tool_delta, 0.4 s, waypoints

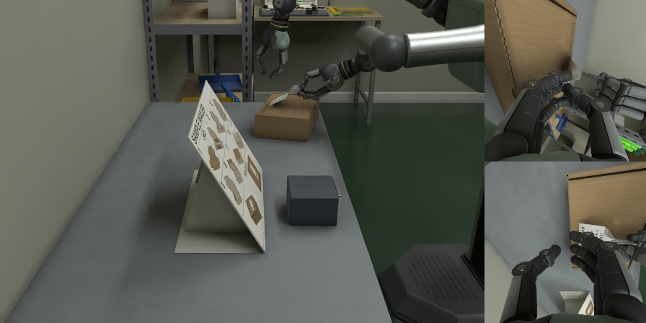R 88 437 1748, -20 98 5, 94 21 -26, 14, tips 0 -16 145, 23 15 146, 0 15 146, -23 15 146. L 198 492 1695, -84 49 22, -48 -87 12, 0, tips 0 4 144, 23 1 144, 0 -9 147, -23 2 143. Base. Camera 624, 0 40 91, 100 1 0

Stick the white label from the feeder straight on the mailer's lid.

R500500500500500500499t500500500i500500500m500499500r500500500 L477501503500499501500t500494497i500500500m500514493r500500500 B500500500
